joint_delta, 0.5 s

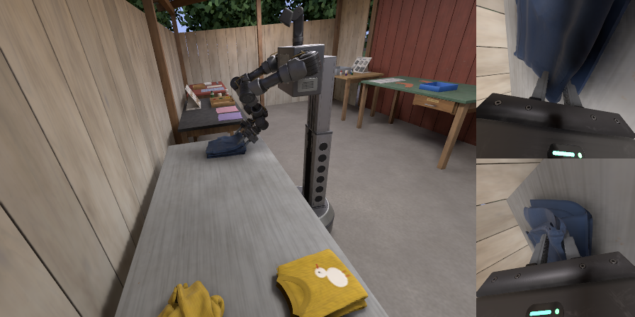R joints 69 15 -135 110 -39 -85 81, 458 -154 60, 76 1 -65, -65 -1 -76, 28. L joints 71 -20 -147 95 -83 -61 146, 455 49 59, 75 1 -66, -66 -1 -75, 28. Torso joints 877. Base. Camera 545 1481 680, -4 -89 -45, -99 9 -9

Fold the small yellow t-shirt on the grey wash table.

R496514523511491495483517 L508501507511489504508516 B500500500
